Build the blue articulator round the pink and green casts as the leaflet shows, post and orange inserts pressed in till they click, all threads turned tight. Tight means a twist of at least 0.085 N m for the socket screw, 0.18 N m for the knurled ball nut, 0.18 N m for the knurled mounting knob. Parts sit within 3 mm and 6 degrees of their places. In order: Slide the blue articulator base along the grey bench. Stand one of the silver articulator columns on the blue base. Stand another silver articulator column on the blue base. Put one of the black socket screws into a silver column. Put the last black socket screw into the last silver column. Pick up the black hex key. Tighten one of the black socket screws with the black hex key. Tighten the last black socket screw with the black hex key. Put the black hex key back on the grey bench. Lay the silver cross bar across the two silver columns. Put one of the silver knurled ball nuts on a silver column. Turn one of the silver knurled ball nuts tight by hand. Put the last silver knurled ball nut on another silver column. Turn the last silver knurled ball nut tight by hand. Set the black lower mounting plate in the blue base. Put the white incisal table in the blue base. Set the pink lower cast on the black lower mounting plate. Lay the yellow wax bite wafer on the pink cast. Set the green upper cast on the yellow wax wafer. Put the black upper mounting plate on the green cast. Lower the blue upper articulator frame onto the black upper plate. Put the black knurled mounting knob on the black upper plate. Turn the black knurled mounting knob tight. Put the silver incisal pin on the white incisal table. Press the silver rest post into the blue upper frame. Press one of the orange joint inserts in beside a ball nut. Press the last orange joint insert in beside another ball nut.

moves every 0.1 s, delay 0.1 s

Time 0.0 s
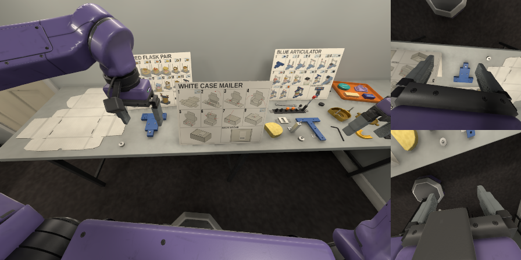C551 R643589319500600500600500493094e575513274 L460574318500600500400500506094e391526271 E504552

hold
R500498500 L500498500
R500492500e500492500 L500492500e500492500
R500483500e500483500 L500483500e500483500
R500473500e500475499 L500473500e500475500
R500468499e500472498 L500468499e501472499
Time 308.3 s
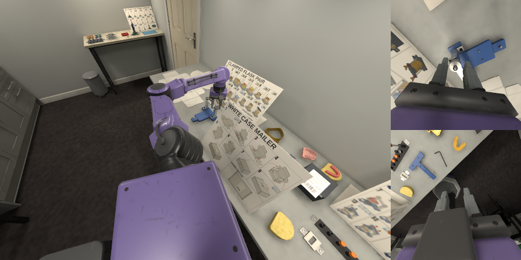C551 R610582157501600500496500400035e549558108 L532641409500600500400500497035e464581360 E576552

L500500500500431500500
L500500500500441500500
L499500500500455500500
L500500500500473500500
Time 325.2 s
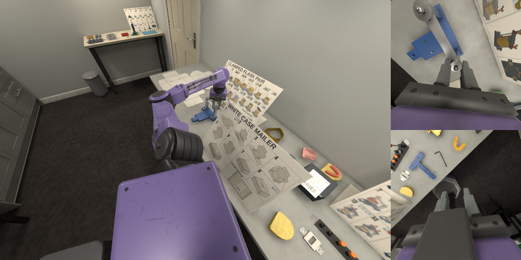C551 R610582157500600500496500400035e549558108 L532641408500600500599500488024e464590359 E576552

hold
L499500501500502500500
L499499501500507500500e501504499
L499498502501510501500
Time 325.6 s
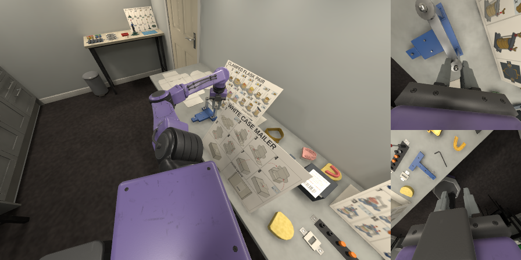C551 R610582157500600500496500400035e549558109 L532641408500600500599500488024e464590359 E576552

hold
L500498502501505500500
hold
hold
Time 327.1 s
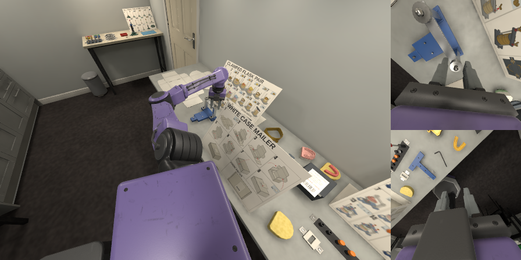C551 R613582160500600500499500400035e553559110 L526641410500600500599500483035e461591358 E574552

E405500
E379500
E357500
E338500
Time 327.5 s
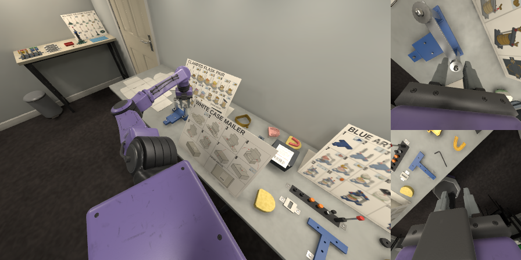C551 R629582198500600500530500405035e588559132 L471641409500600500599500514035e424591340 E556552

E325500
E316500
E314500
E316500
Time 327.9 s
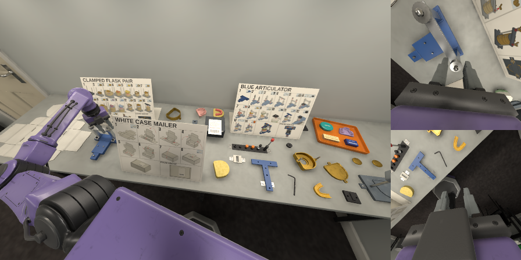C551 R616582299500600500588500453035e633559223 L355641337500600500560500580035e371591255 E511552

E324500
E338500
E356500
E378500
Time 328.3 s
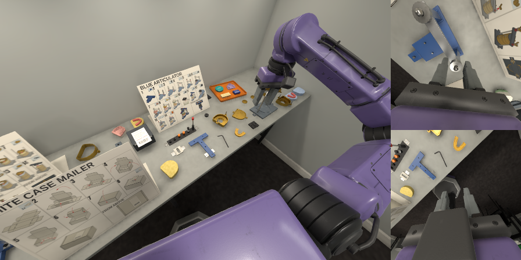C551 R543582359500600500597500523035e606559313 L322641216500600500493500600035e388591164 E470552

E404500
E433500
hold
hold
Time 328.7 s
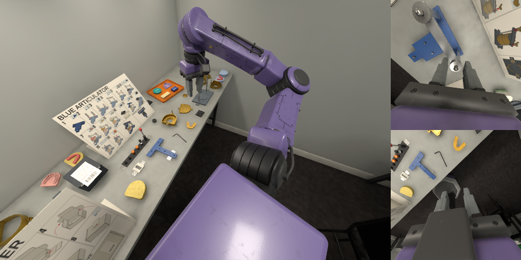C551 R491582365500600500581500559035e567559347 L342641148500600500455500589035e423591126 E448552

hold
hold
hold
hold
hold
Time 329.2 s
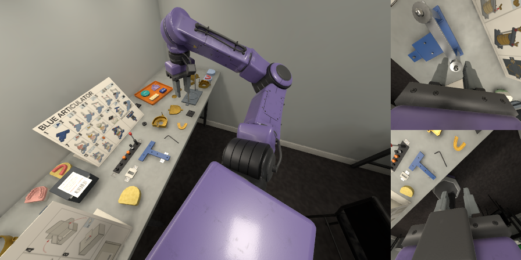C551 R486582365500600500579500562035e563559350 L345641142500600500451500587035e427591123 E445552

R501508507500499500500 L500490500
R501517516501498500530 L499481501
R503530529501496501500 L495472505500501500500
R504540539502494502500 L491471512500502500500
R504548545502491502500 L483469526500505500500
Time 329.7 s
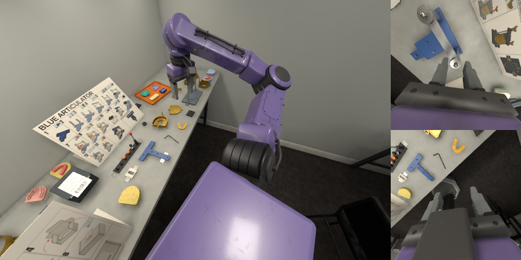C551 R486588371499600501577500564065e564562350 L344635143500600500452500588035e425588124 E445552

R504551548503490503500 L478468540500508500500
R504552549504488503500 L478466552500511500500
R504552549504488503500 L484466558500512500500
R504553549504487504500 L494464560500513500500
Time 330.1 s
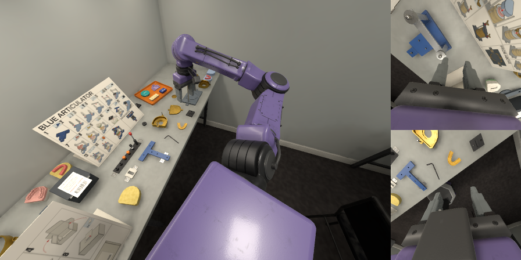C551 R488605386496600503569500573065e565567350 L337624156500600500460500592035e415574128 E445552

R504553548504487504500 L503463560500515500500
R504553547504487504500 L512463559500516500500
R504553547504488504500 L519463558501516500500
R503554546504488504500 L526464555501516500500
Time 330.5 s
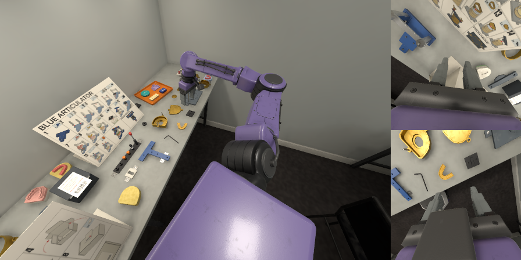C551 R489623402492600505557501582065e561566352 L338612176500600499477501597035e409564134 E445552

R503555544503489504500 L533464551501515500500
R503556538503490504500 L541465545500515500500
R503555531503492504500 L548466539500514500500
R502547521503494503500 L553470531500512499500
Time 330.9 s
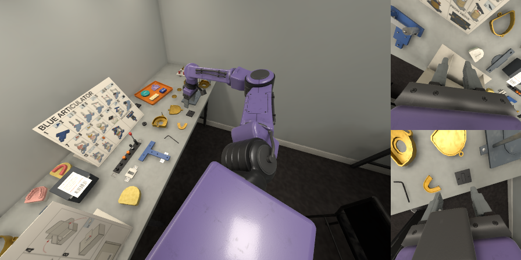C551 R490642416487599506546501589065e552565355 L349600193499600499494501600035e409559135 E445552

R501536512502496502500e485511505 L555474523501510499500
R500520505e493508502 L548482513501508499500
L537488505
L522494500500503499500
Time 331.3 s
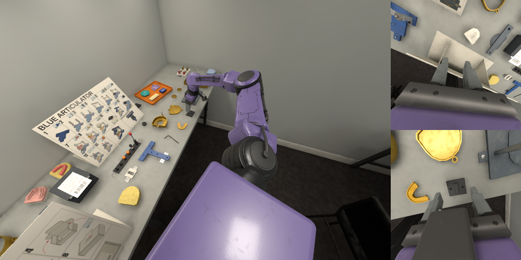C551 R490654420485599507542500591065e548568356 L366592201499600500506500600035e411560133 E445552

hold
hold
hold
hold
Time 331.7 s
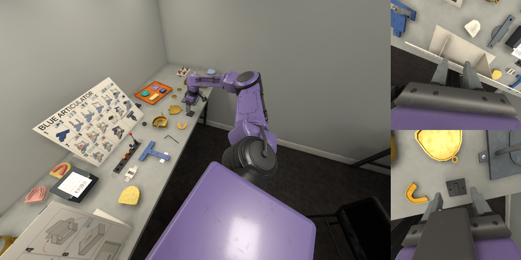C551 R490653420485599507542500591065e548568356 L370591201500600500508500600035e411561132 E445552

R500509500500499500500
R499518500
R498527501
R497529502
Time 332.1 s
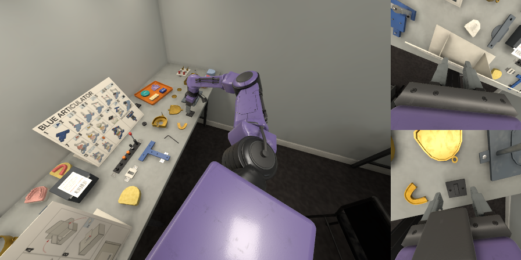C551 R490657421485599507541500591065e545569357 L370591201500600500508500600035e411561132 E445552

R497525502
R498519501
R499511500
R500505500
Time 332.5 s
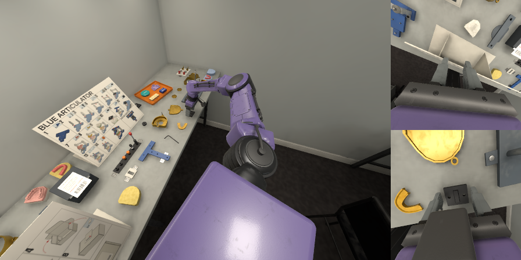C551 R489665421485599507541500591065e541571357 L370591201500600500508500600035e411561132 E445552

hold
hold
hold
R500500500500500500460
R500500500500500500460
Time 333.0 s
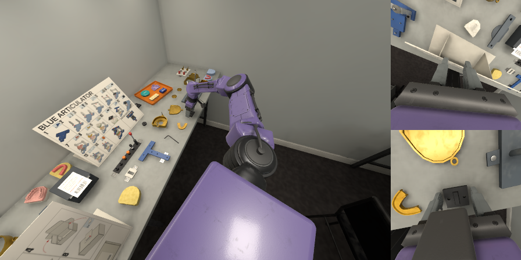C551 R489666421485599507541500591065e541572358 L370591201500600500508500600035e411561132 E445552

R500500500500500500460
R500500500500500500490
R500500500500500500490
R500500500500500500490
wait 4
R500490500500498500500 L501491500500502500500
R500478499500496500500 L501481499500503500500e498496503
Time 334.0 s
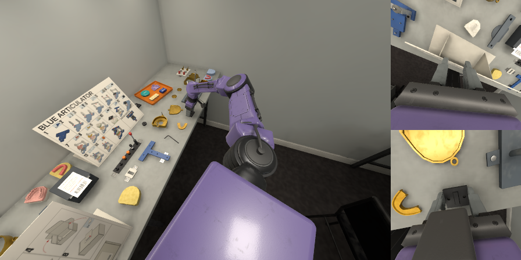C551 R489666421485599507541500591053e541572358 L370591201500600500508500600035e411561132 E445552

R500462496500491499500 L501474499500504500500e496495505
R501453491499486498500 L502476499500504500500e497495504
R500451482499481497500 L501484499e498495503
R499456474499478496500 L500492500500502500500e500495501
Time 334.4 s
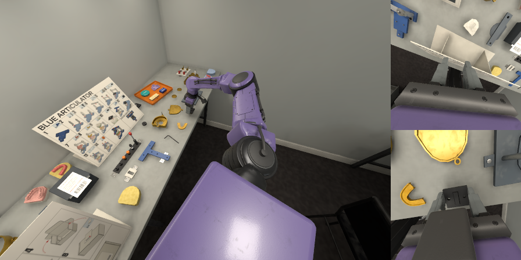C551 R489656420485599506533500594053e545568357 L371584201500600500511500599035e410559133 E445552

R498465467499477496500
R498474463499477496500
R498481461499477496500
R498485459499477496500
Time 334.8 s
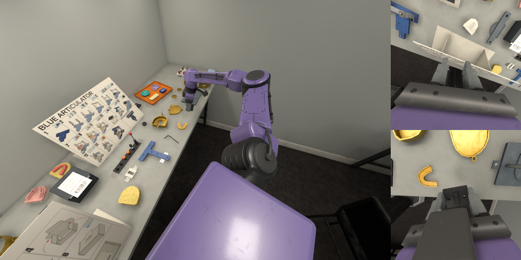C551 R488642409488599502505499600053e556567354 L371582201500600500513500599035e410558134 E445552

R498488459499477496500
R498490458500477496500
R498492457500477496500
R498492456501477496500
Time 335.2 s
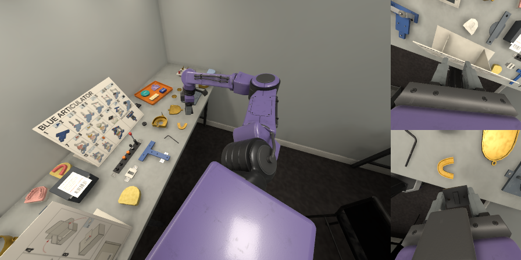C551 R488638395493600499479499598053e562569351 L371582201500600500513500599035e410558134 E445552

R498493454501477496500
R498493452501477496500
R497493449500478497500
R497493449500480497500
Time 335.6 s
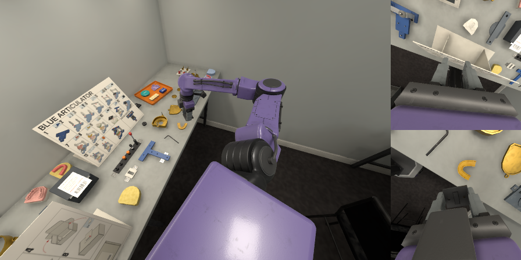C551 R487635380497600500454499589053e567572349 L371582201500600500513500599035e410558134 E445552

R497495455500484498500
R498496465501489498500
R499498479500494499500
hold
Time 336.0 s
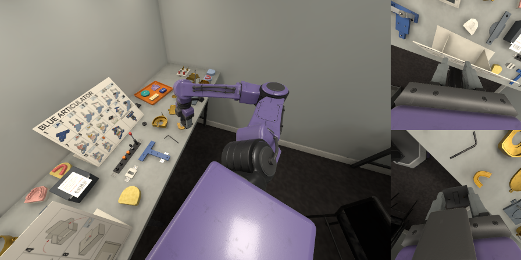C551 R486634366500600501439499579053e569574348 L371582201500600500513500599035e410558134 E445552

hold
hold
hold
B500500496
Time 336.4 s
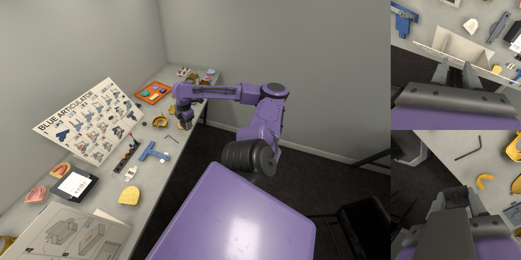C551 R486634364500600500438500578053e569574348 L371582201500600500513500599035e410558134 E445552

B500500489
B500500480
B500500472
B500500464
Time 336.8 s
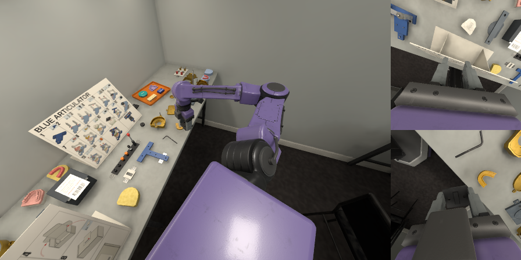C551 R486634364500600500438500578053e570574348 L371582201500600500513500599035e410558135 E445552

R501500500 B500500456
R501500500 L500500501 B500500449
B500500442
R501500501 B500500436
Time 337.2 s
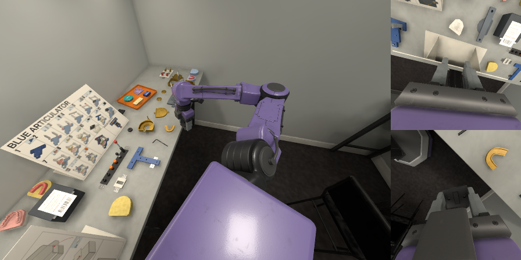C551 R486634364500600500438500578053e571574347 L371582201500600500513500599035e408558136 E445552

L501499501 B500500430
L501499501 B500500425
R501500500 B500500421
B500500417
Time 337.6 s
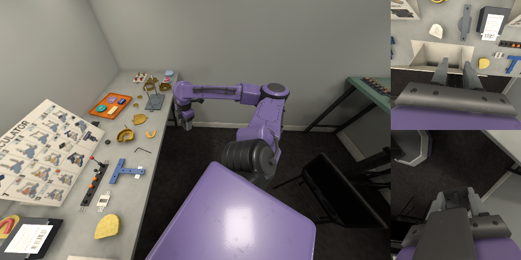C551 R486634364500600500438500578053e572574346 L371582201500600500513500599035e408558137 E445552

L500500500 B500500414
B500500411
R501500500 B500500410
B500500409
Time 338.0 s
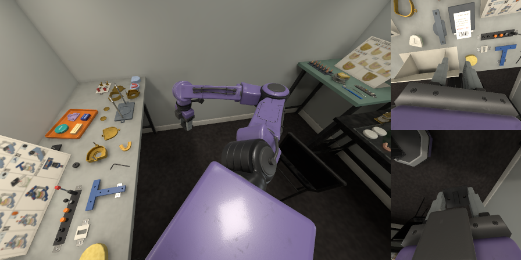C551 R487634364500600500438500578053e569574348 L371582201500600500513500599035e410558134 E445552

B500500409
B500500410
B500500411
B501500414
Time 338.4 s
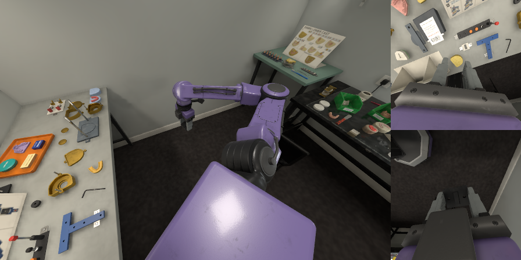C551 R487634364500600500438500578053e573574346 L371582201500600500513500599035e407558137 E445552

B501500417
B500500422
B500500426
R500499499 B500500431
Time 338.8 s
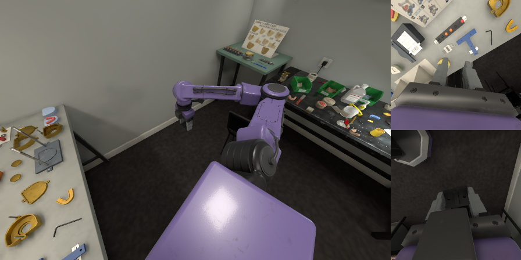C551 R487634364500600500438500578053e572574346 L371582201500600500513500599035e408558136 E445552

B500500437
B500500444
L500500499 B500500451
B500500458
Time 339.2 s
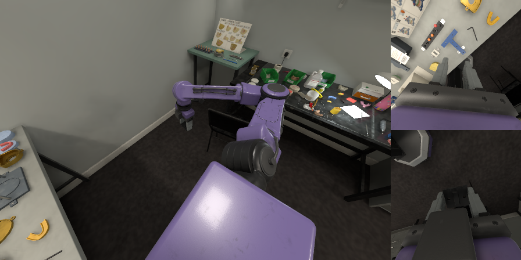C551 R487634364500600500438500578053e571574347 L371582201500600500513500599035e409558136 E445552

B500500466
R499500499 B500500474
L500500499 B500500482
R498500499 L500500498 B500500490
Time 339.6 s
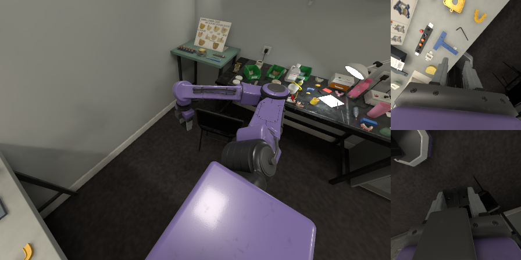C551 R486634364500600500438500578053e569574347 L371582201500600500513500599035e410558134 E445552

hold
R499499500
hold
hold
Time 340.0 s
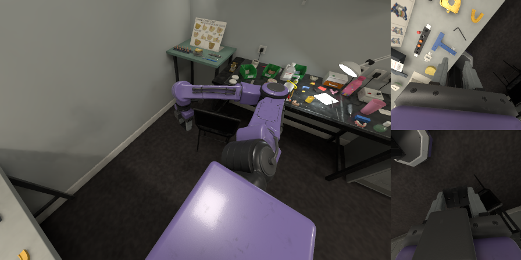C551 R486634364500600500438500578053e568574348 L371582201500600500513500599035e410558134 E445552

hold
hold
B497500500
B492500501
B485500501
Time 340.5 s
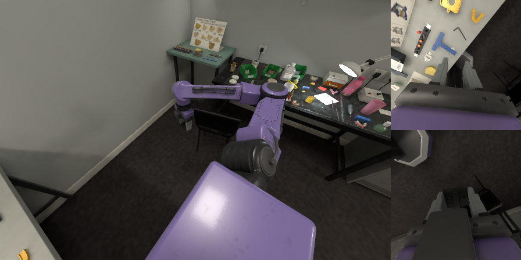C551 R486634364500600500438500578053e569574348 L371582201500600500513500599035e411558133 E445552

B479500502
B473500503
B467500504
B462500505
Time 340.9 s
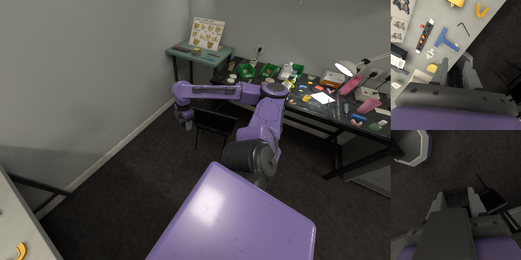C551 R486634364500600500438500578053e569574348 L371582201500600500513500599035e411558134 E445552

B457500505
B452500506
B446500506
B442499507
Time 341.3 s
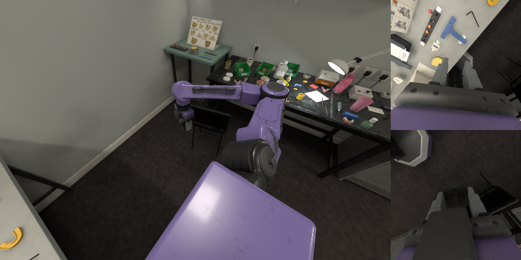C551 R486634364500600500438500578053e569574348 L371582201500600500513500599035e411558134 E445552

B438499507
B434499507
B431500505
B428499507
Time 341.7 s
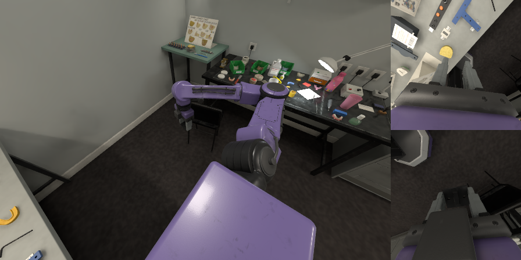C551 R486634364500600500438500578053e569574348 L371582201500600500513500599035e411558134 E445552

B426499508
B423499508
B421500506
B420500508
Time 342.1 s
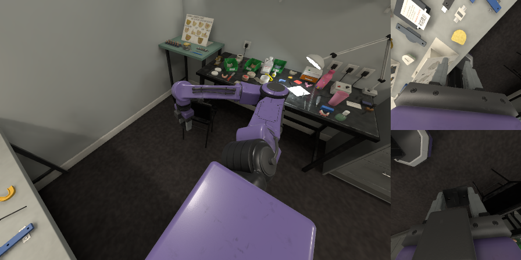C551 R486634364500600500438500578053e569574348 L371582201500600500513500599035e411558134 E445552

B420499509
B420499510
B419499508
B420499507
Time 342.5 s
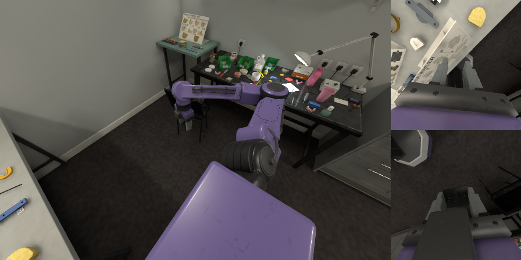C551 R486634364500600500438500578053e565574350 L371582201500600500513500599035e407558136 E445552

B421499508
B423500507
B425500506
B428500507
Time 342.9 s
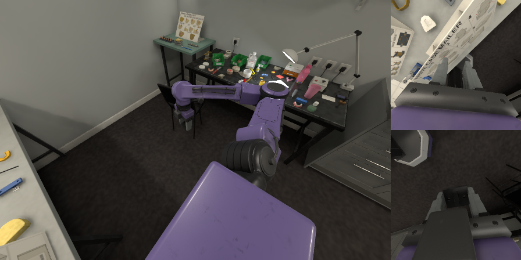C551 R486634364500600500438500578053e568574348 L371582201500600500513500599035e410558134 E445552

B431499509
B434499508
B438499507
B442500505
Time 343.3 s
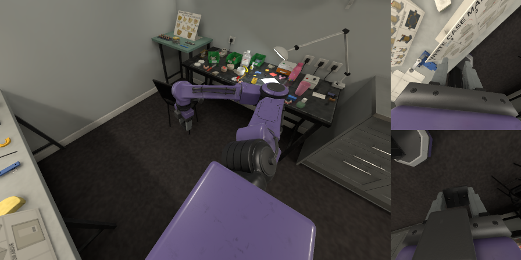C551 R486633364500600500438500578053e568574348 L371582201500600500513500599035e410558134 E445552

B446500504
B451500505
B456500506
B461500505
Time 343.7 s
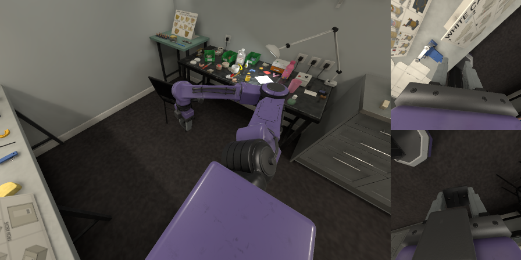C551 R486634364500600500438500578053e566574349 L371582201500600500513500599035e408558135 E445552

B467500503
B473500503
B479500502
B484500502
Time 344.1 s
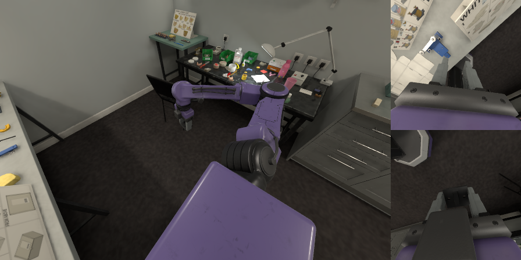C551 R486633364500600500438500578053e567574349 L371582201500600500513500599035e409558135 E445552

B491500501
B496500502
B500500508
B502500520
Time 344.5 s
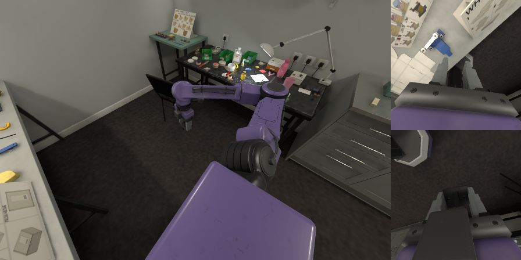C551 R486634364500600500438500578053e568574348 L371582201500600500513500599035e410558134 E445552

R499500500 B503500534
L500500498 B504500547
L500500497 B505500558
R499499499 B505500568
